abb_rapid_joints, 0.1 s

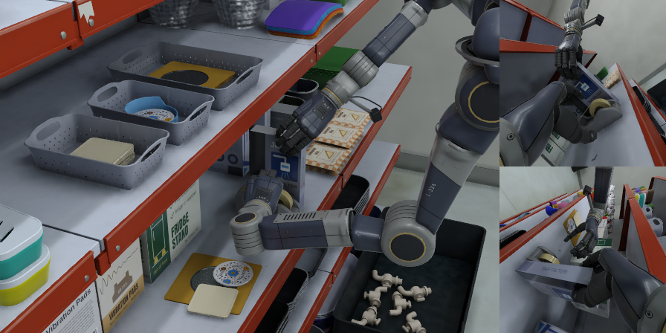R joints 46 87 -123 101 32 -10 -3, 514 -91 171, 64 1 -76, -2 100 -1, 40, tips 15 17 125, 22 71 126, 4 72 126, -13 71 122, -27 68 109. L joints 3 22 5 53 82 -82 -114, 515 31 87, 27 -66 -70, -4 72 -69, 72, tips 16 -4 124, 21 -91 126, 4 -91 125, -13 -91 122, -27 -92 108. Torso joints 682. Camera 44 1187 879, 36 -80 -49, -91 -41 -1
T_ROB_R: MoveAbsJ [46.0,86.5,-123.0,101.1,32.1,-9.7,-3.0], vmax, fine, tool0;
T_ROB_R: g_MoveTo 39.8;
T_ROB_R: Set_thumb [15.1,16.5,124.9];
T_ROB_R: Set_index [21.6,70.9,125.9];
T_ROB_R: Set_middle [4.3,71.7,125.7];
T_ROB_R: Set_ring [-12.6,71.2,121.8];
T_ROB_R: Set_little [-27.3,67.8,109.1];
T_ROB_L: MoveAbsJ [3.3,22.0,4.9,53.0,81.7,-81.5,-114.1], vmax, fine, tool0;
T_ROB_L: g_MoveTo 71.7;
T_ROB_L: Set_thumb [15.7,-4.2,124.4];
T_ROB_L: Set_index [21.1,-91.2,125.6];
T_ROB_L: Set_middle [3.8,-90.7,125.4];
T_ROB_L: Set_ring [-12.9,-91.3,121.9];
T_ROB_L: Set_little [-27.3,-92.3,107.7];
Set_torso [681.7];

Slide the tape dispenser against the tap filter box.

T_ROB_R: MoveAbsJ [46.8,86.6,-122.9,102.3,31.9,-10.2,-3.1], vmax, fine, tool0;
T_ROB_R: g_MoveTo 70.2;
T_ROB_R: Set_thumb [15.1,0.5,123.9];
T_ROB_R: Set_index [21.6,90.9,124.9];
T_ROB_R: Set_middle [4.3,90.7,124.7];
T_ROB_R: Set_ring [-12.6,89.2,121.8];
T_ROB_R: Set_little [-29.3,91.8,108.1];
T_ROB_L: MoveAbsJ [7.4,16.5,5.8,62.6,80.3,-87.4,-110.5], vmax, fine, tool0;
T_ROB_L: g_MoveTo 72.0;
T_ROB_L: Set_thumb [15.3,-3.4,124.1];
T_ROB_L: Set_index [21.1,-90.7,125.6];
T_ROB_L: Set_middle [3.8,-90.9,125.4];
T_ROB_L: Set_ring [-12.9,-91.5,121.9];
T_ROB_L: Set_little [-27.2,-92.6,107.7];
